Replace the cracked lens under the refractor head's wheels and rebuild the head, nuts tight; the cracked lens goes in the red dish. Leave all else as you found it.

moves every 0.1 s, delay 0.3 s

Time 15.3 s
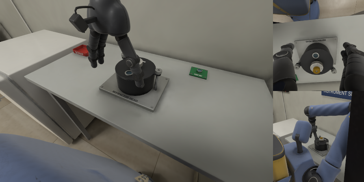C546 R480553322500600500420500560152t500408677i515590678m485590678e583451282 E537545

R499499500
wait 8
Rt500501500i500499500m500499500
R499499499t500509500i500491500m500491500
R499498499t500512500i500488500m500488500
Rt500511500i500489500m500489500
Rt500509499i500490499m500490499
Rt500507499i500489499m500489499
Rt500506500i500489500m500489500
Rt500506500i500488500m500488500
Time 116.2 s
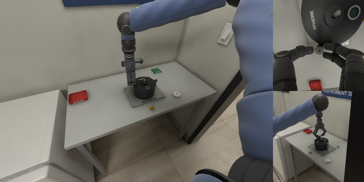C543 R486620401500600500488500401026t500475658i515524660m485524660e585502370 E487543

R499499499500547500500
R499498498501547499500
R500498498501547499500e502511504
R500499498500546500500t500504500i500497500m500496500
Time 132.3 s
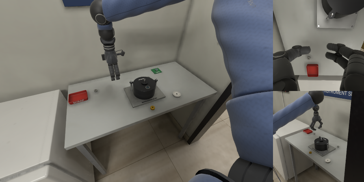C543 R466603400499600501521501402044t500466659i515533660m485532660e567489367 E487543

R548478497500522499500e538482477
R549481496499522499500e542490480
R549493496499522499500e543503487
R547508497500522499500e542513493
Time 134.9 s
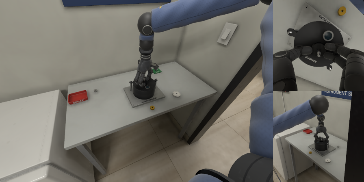C543 R509620397500600500438500421034t500470658i515527660m485527660e604498361 E487543

R499468499t500512495m500490496
R499463499i500489496e501483490
R499462499e500482489
R499462499e500484490
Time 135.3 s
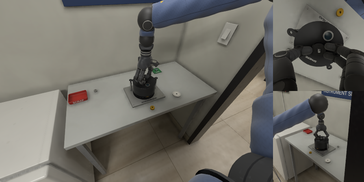C543 R509610397499600500439500421034t500470658i515527660m485527660e605494358 E487543

R499464499e500485490
R499462499e496476485
R499459499e492468480
R491457495e489470483
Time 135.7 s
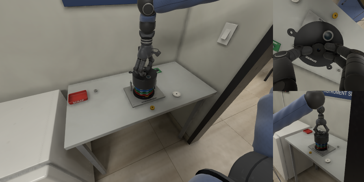C543 R509594397500600500439499421034t500470659i515526660m485527660e605486353 E487543

R480458488e484476490
R467471483e477484498
R457490478e471492506
R453505476e469499512
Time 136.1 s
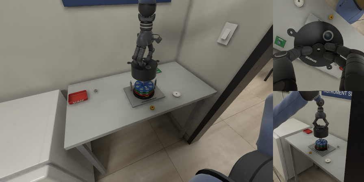C543 R503577395500600500438500421034t500470659i515526660m485527660e601473346 E487543

R454513475e469503515
R455519475e469507517
R456522475e468509517
R458525476e467512518
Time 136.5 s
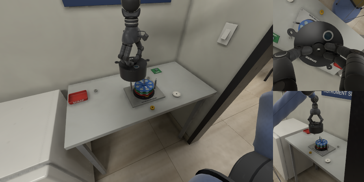C543 R486580386501600500438500421034t500470659i515526661m485527660e587471350 E487543

R459527477e467514518
R462532479e467517519
R466537481e468521520
R473542484e472525520
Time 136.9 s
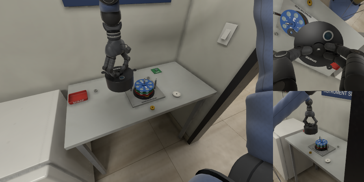C543 R468591376501600500438500421034t500470659i515526661m485527660e570474357 E487543

R480546488e477528520
R488546493e484530519
R495544496e490530518
R499534498e496527515
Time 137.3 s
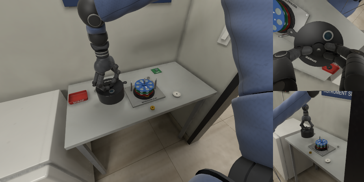C543 R455612369501600499438500421033t500470659i515526661m485527660e557483365 E487543

R500521498i500490495e501523513
R500511498t500506498i500495498m500495499e503517509
R500505499t500500501i500500499m500500499
Rt500498501i500501500m500501500
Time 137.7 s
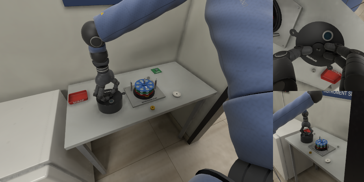C543 R454625369500600499438500421033t500471658i515527661m485527661e553494371 E487543

Rt500496501i500503500m500503500
Rt500495500i500504500m500504500
Rt500495500i500506500m500505500
Rt500498500
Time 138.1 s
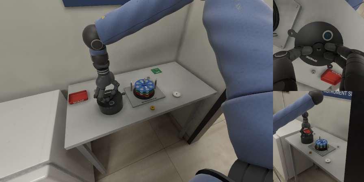C543 R454626369500600500438500421036t500469659i515528660m485528661e553496372 E487543

Ri500502500
R500496498t500503500i500496500m500496500
R499486498
R501474500t500503500
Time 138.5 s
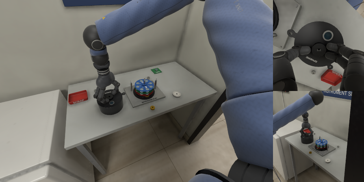C543 R454626369500600499438500421045t500465659i515533661m485533661e553496372 E487543

R509463504t500503499i500499499m500499499
R519457509t500507498i500496498m500496498e528478486
R529461515t500501499i500498499m500498499e535479485
R537467519t500503499i500496499m500496499e539485486
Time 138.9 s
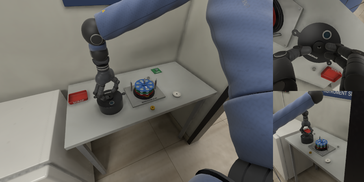C543 R458614370500600500439500421036t500469658i515528660m485528660e558491369 E487543

R541474521t500498501i500501501m500501501e541491487
R543477522i500502501m500502501e541493487
R544479523e540495487
R544481523e538497487
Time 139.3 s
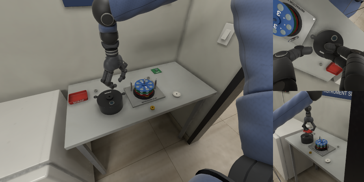C543 R472602378499600500439499421031t500472657i515526659m485526659e575483362 E487543

R545486523e536500487
R546492523e535503489
R544504522e531509493
R539519520e526516499
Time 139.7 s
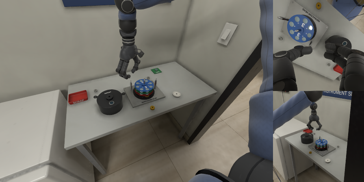C543 R494594390499600499439499421035t500471658i515528660m485528660e593481356 E487543

R525536512e516523508
R511546505e506526514
R503548501e500526516
R500543499e498525515
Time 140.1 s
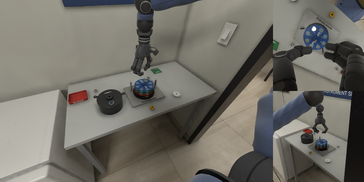C543 R508606397499600499439499421035t500471658i515528660m485528660e604488355 E487543

R500532498e499519511
R500522498
R499510498
hold
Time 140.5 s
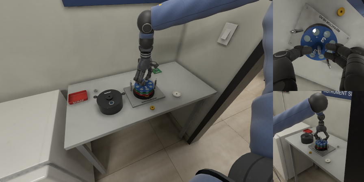C543 R509623397500600499438499421035t500471658i515528660m485528660e603497361 E487543

Rt500506500i500495500m500496500
R499499499
Rm500495500
Rt500499500i500495500m500496500
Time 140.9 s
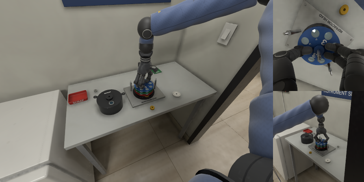C543 R509625397500600500438500421033t500471658i515527660m485527660e603499362 E487543

Rt500497500i500496500m500501500
Ri500495500
Rt500503499i500498499m500498499
Rt500509496i500495497m500492497
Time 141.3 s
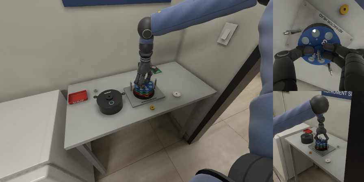C543 R509625397500600500438500421025t500474658i515521660m485523660e603499362 E487543

Rt500511495i500493496m500490496
Rt500509496m500492497
Rt500510496i500491496m500491497
hold
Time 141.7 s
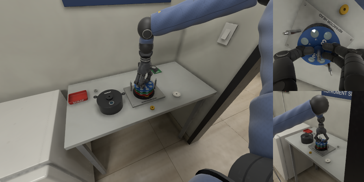C543 R509625397500600500438500421022t500476657i515520659m485521659e603499362 E487543

Rt500511495i500489495m500489496
R499497499
R499492499
R499484499t500511495
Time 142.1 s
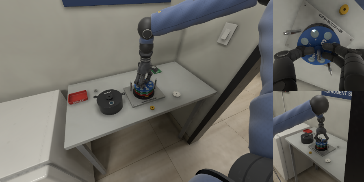C543 R509625397500600500438500421021t500477657i515520660m485521659e603499362 E487543

R499474499t500513494i500488494m500488494
R499467499t500514493i500487493m500486493e502485491
R499465499t500516492i500485492m500485492e501483490
R499463500t500514493i500487493m500486493e501483489
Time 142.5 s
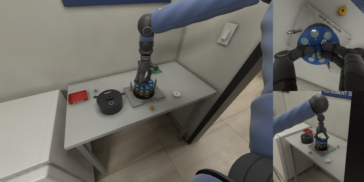C543 R509619397500600500438500421021t500477658i515520660m485521660e604496360 E487543

R501458501t500512494i500488494m500488494e502482487
R505455503i500489494e505482486
R516461509t500513493i500487493m500487493e510487486
R528472517t500515492i500486492m500485492e516494487
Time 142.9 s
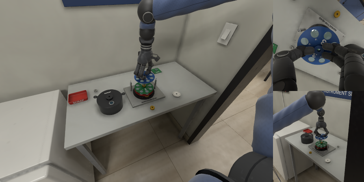C543 R509603398500600500438500421021t500477658i515520660m485521660e605487354 E487543

R537492522t500516492i500485492e519505492
R540509524e520512497
R539519523e519516500
R537523522e517518502
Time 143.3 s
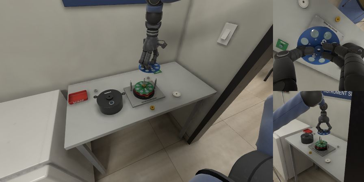C543 R521591405499600500439499421021t500477658i515520660m485521660e612484349 E487543

R535526521e516520503
R534528520e515520503
R534530519e513521504
R532532519e512522505
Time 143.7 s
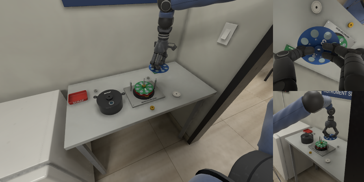C543 R537602415499600499439499421021t500477658i515520660m485521660e619492348 E487543

R530535518e510523506
R526538515e508523507
R521540512e508527508
R515542508e510537511
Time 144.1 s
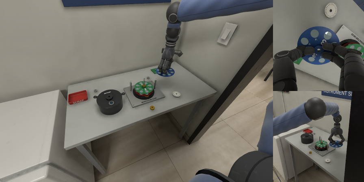C543 R551617424499600499439499421021t500477658i515520660m485521660e624500350 E487543

R508541504e508537511
R503536500e506534510
R499525498e505528507
R499514498t500512494i500489494m500488493e504519504
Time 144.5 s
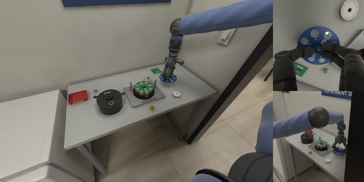C543 R559636429500600499438499421021t500477658i515520660m485521660e628513353 E487543

R499505498t500504498i500496498m500496498e502512503
R499501498t500499500i500501500m500501500
Rt500498500i500502500m500502500
Rt500496500i500504500m500504500
